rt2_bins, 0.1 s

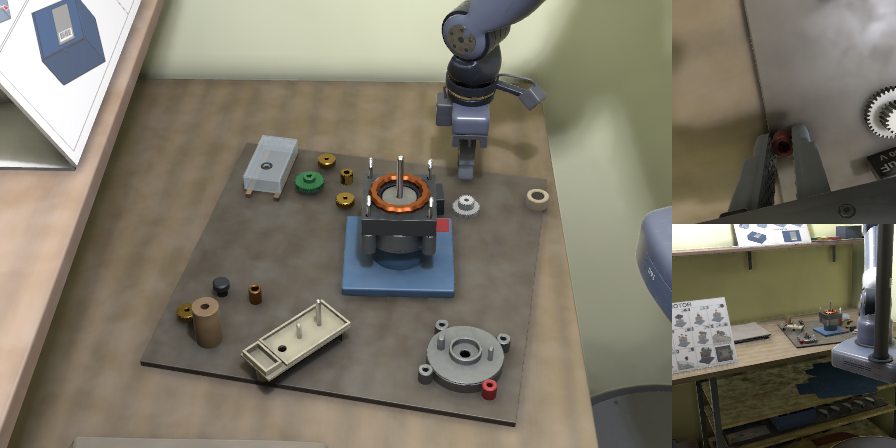R 291 -328 23, 0 -1 -100, 40 92 -1, 16. Camera 823 742 942, -23 -72 -65, -95 32 -2

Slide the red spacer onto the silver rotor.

0 129 128 133 128 128 128 255
